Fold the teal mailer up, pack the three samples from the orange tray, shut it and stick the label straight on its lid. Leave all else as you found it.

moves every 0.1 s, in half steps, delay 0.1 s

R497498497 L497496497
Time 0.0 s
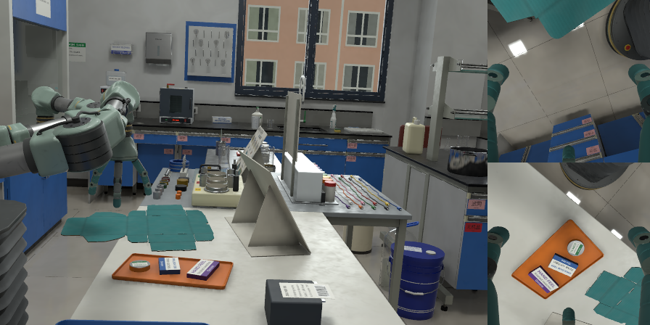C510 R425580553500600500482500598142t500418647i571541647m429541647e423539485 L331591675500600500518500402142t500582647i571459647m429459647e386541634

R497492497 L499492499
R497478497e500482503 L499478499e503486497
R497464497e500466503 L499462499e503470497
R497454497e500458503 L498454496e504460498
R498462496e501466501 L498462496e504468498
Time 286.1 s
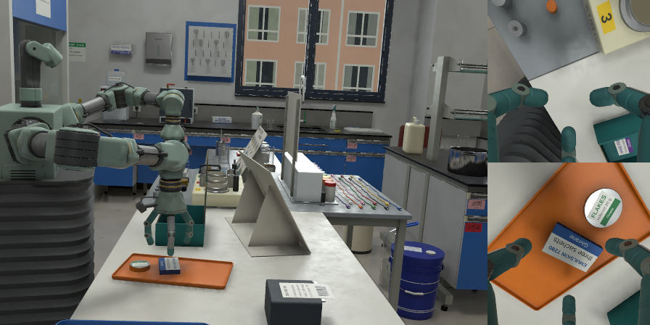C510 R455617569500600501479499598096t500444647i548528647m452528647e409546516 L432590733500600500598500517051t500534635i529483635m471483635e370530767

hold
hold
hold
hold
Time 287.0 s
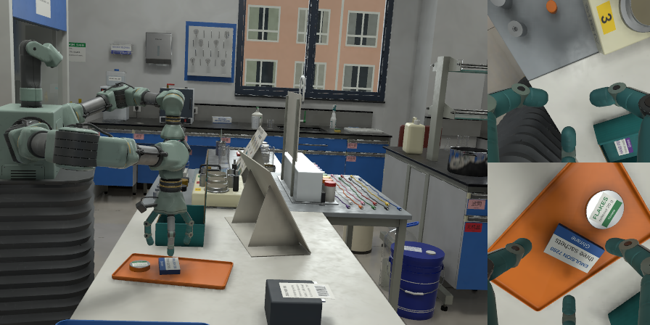C510 R455617569500600500479500598096t500444647i548528647m452528647e410546516 L432590733500600500598500517051t500534635i529483635m471483635e370530767

R497508500t500502500i499499500m502499500
R499518499t500504500i496498500m504497500
R499526499i498499500m502499500
R500526497t500501500i498499500m501499500
R499528499t500506499i493496499m507496499
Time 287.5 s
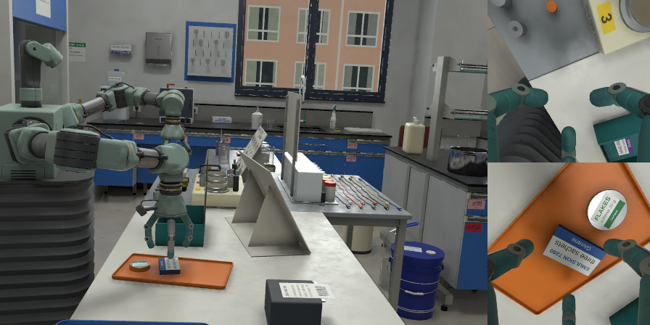C510 R455621569500600500479500598090t500447647i546526647m454527647e410548516 L432590733500600500598500517051t500534635i529483635m471483635e370530767

R499528499t500503500i496498500m504498500
R499532499t500504500i496498500m504498500
R501532499t500503500i496498500m503498500
R499538499t500508499i490495498m509494498
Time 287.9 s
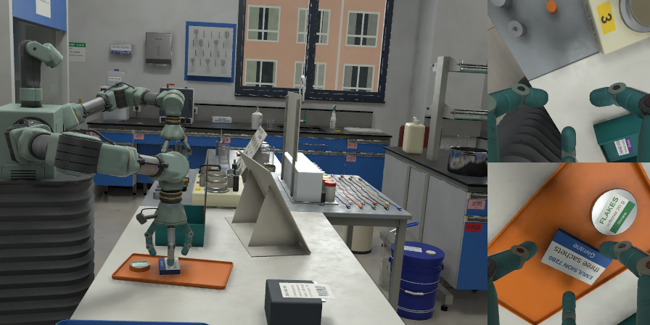C510 R456626569500600500479500598081t500451647i542524647m458524647e411550517 L432590733500600500598500517051t500534635i529483635m471483635e370530767

R499538499t500502500i497498500m503498500
R497530500i502501500m499500500
hold
Rm497502500
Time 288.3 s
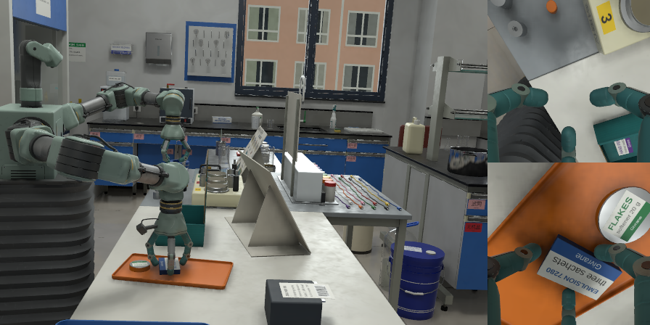C510 R456632568500600500479500598071t500455646i537521646m463521646e412552517 L432590733500600500598500517051t500534635i529483635m471483635e370530767

hold
Rt500502500i497498500m503498500
Rt500507499i491495499m509495499
Rt500512498i485491497m516491497
Rt500514497i483490496m517490496
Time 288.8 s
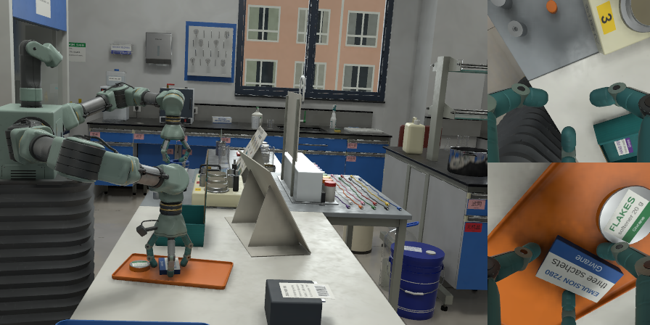C510 R456633569500600500479500598066t500458646i535520646m465520646e412552517 L432590733500600500598500517051t500534635i529483635m471483635e370530767

Rt500509498i488494497m513493497
Rt500509498i485493496m515493496
Rt500509498
hold
Rt500509498
Rm515493496
Ri485494496
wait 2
R497466500
R497436509
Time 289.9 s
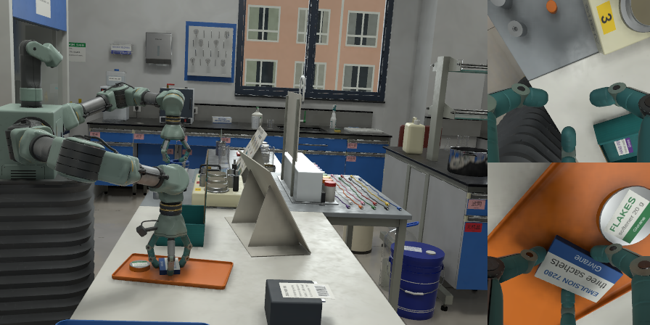C510 R456632568500600500479500598058t500463645i533518645m467518646e411552517 L432590733500600500598500517051t500534635i529483635m471483635e370530767

R501416545
R503420586500502500500
R504432623500504500500e572460575
R500444639500506500500
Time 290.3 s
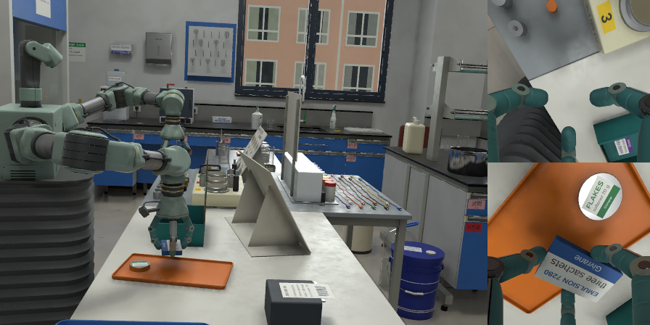C510 R456619580500600500480500598058t500463645i533518645m467518646e417546523 L432590733500600500598500517051t500534635i529483635m471483635e370530767

R494458644500506500500
R489468645500508500500
R487478646500508500500
R490482646501510499500
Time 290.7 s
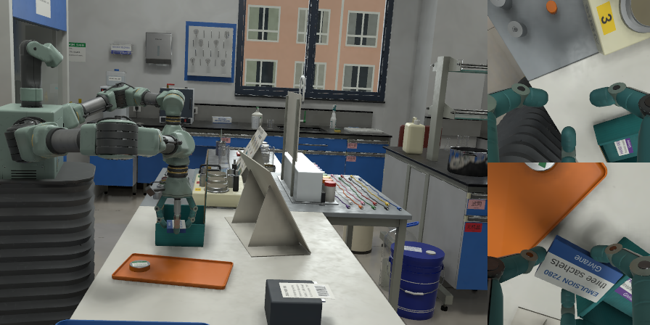C510 R455613602500600500484500599058t500463645i533518645m467518646e427543536 L433590733500600500598500517051t500534635i529483635m471483635e370530767

R495490647501510499500m516494496
R497494647501512501500
R500496647501512501500
R499502637503510500500e535504634
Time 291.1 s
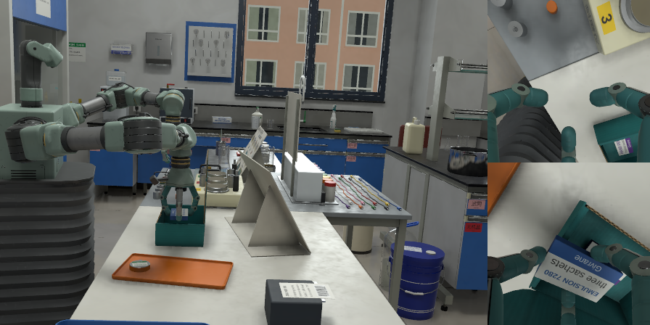C510 R455612631500600500492500600058t500463645i533518645m468518646e439542563 L432590733500600500598500517051t500534635i529483635m471483635e370530767

R498530595501508499500e523522594
R497560547e514542552
R497578509e507556515
R498574496
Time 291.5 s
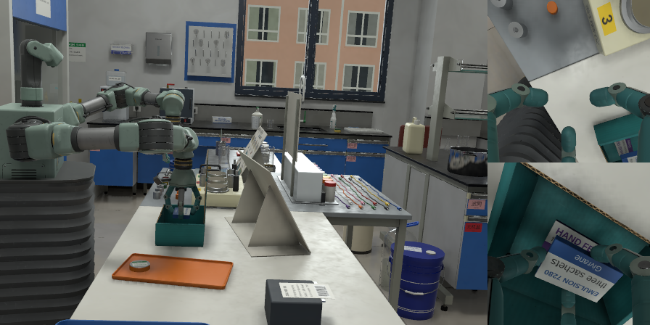C510 R454620644500600499495501600058t500463645i533518645m468518646e442548575 L432590734500600500598500517051t500534635i529483635m471483635e370530767

R500558494
R498542496
R499524499
Ri484494496
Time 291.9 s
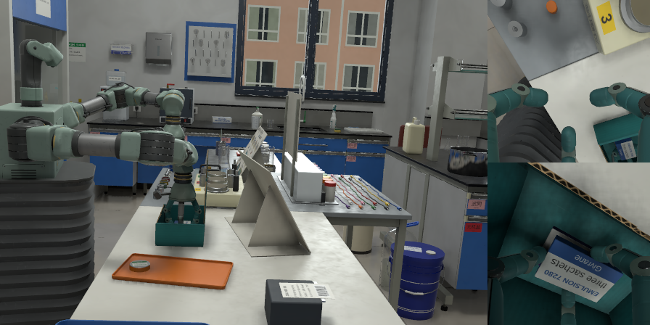C510 R455629643500600500495500600058t500463645i533518645m468518646e443553575 L432590733500600500598500517051t500534635i529483635m471483635e370529767

hold
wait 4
R498496496
hold
hold
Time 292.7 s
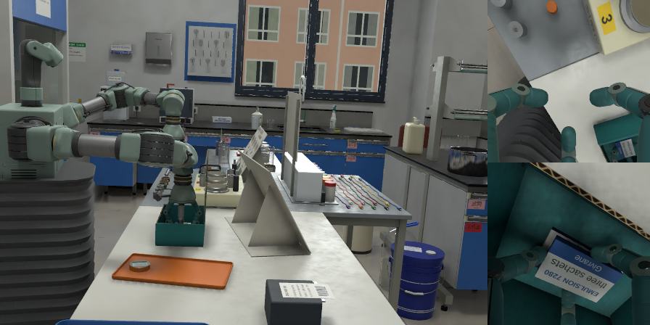C510 R455629643500600500495500600058t500463645i533518646m468518646e443554575 L432590734500600500598500517051t500534635i529483635m471483635e370529767

hold
Rt500506499i488496497m513496497
Rt500502499i496499499m504498499
Rt500499500i501500500m499500500
Rt500498500i502501500m498501500
Rt500497500i502501500m497502500
Rt500496500i503502500m497502500
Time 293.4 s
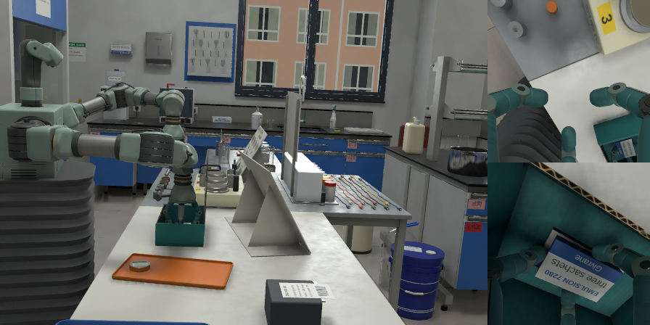C510 R455629643500600500495500600063t500461646i535519646m465519646e443554575 L432590734500600500598500517051t500534635i529483635m471483635e370529767

Rt500492500i507505500m493505500
Rt500493501i506504501
Rt500494501
Ri502502501
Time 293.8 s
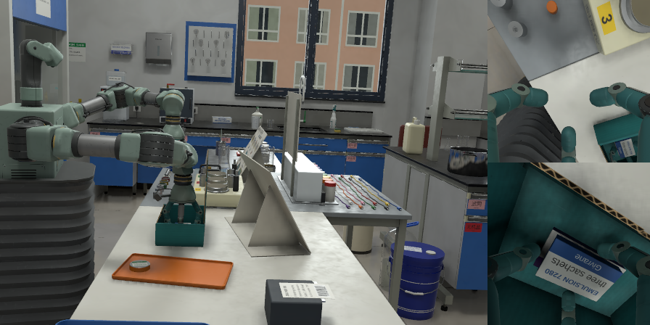C510 R455629643500600500495500600079t500453646i542523647m459524646e443554575 L432590734500600500598500517051t500534635i529483635m471483635e370529767

R497492497
R497462497m500500501
R499426499
R499400499
R499396499
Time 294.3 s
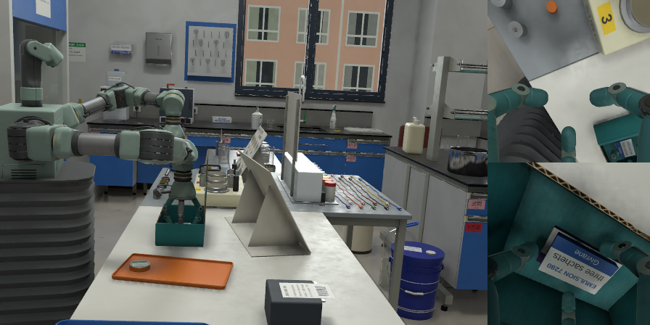C510 R455624643500600500495500600080t500452647i542524647m458524647e442550575 L432590733500600500598500517051t500534635i529483635m471483635e370529767

R497426497
hold
hold
R499498499
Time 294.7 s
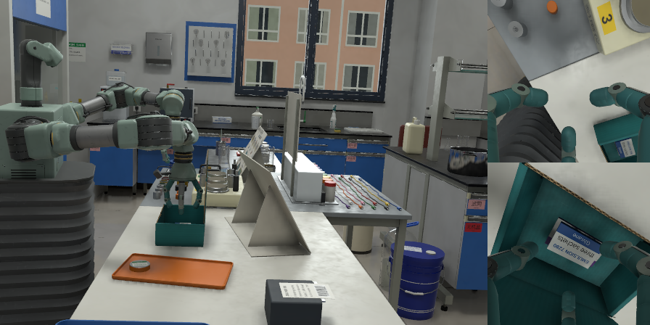C510 R455611643501600500495500600080t500452647i542524647m458524647e442542574 L432590734500600500598500517051t500534635i529483635m471483635e370529767

hold
R496498493
R485500455500506500500
R476504413500512500500t500499500m499501500
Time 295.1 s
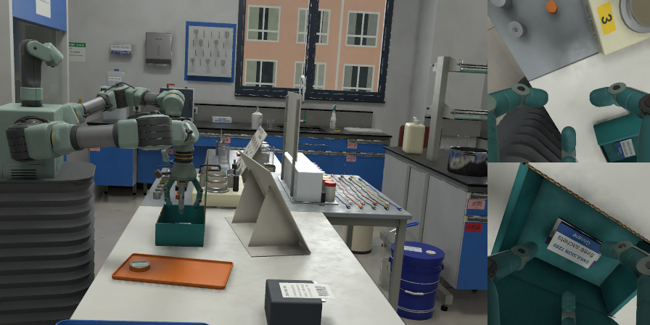C510 R454611642500600500495500600080t500452647i542524647m458524647e441542572 L432590734500600500598500517051t500534635i529483635m471483635e370529767

R466508379500518500500
R463510368500520500500
R463510368500520500500
R462510369500520500500t500499500i501500500e445506384
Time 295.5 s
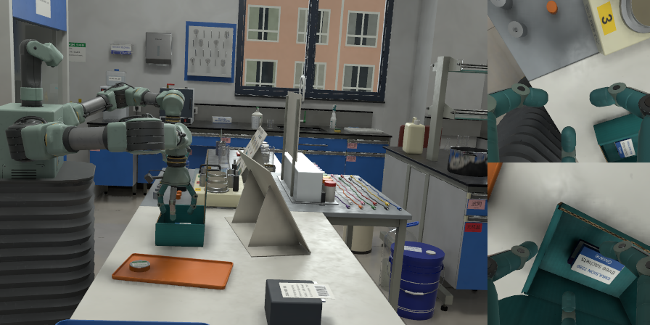C510 R449612623501600500505500600081t500451647i542524647m458524647e435544551 L432590733500600500598500517051t500534635i529483635m471483635e370529767

R463508371500520500500
R462508372500520500500
R463508371499520501500
R463510371499520501500i501501500m499500500
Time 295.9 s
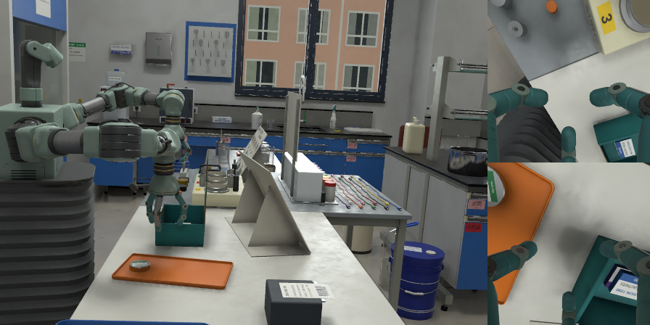C510 R444614603501600501516499599082t500451647i543524647m458525647e427545535 L432590733500600500598500517051t500534635i529483635m471483635e370530767

R463510371499520501500
R463508373500520500500
R467508388500518500500
R471506409500514500500
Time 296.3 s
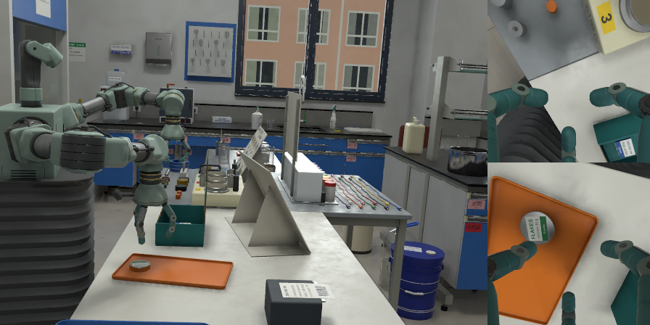C510 R438616578501600501529499596083t500450647i543525647m457524647e405549512 L432590733500600500598500517051t500534635i529483635m471483635e370530767

R482504444
R491500475497504500500
hold
hold
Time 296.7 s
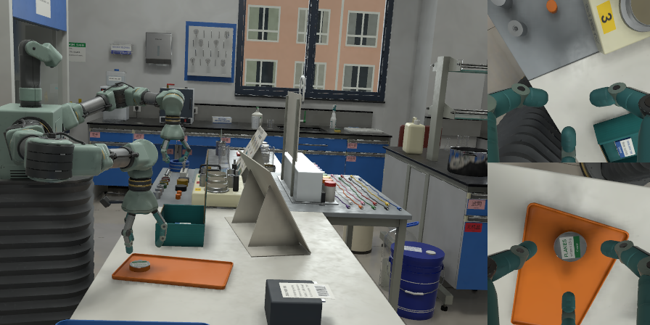C510 R435617568501600501534499594083t500450647i543525647m457524647e398551508 L432590733500600500598500517051t500534635i529483635m471483635e370530767

hold
hold
hold
hold
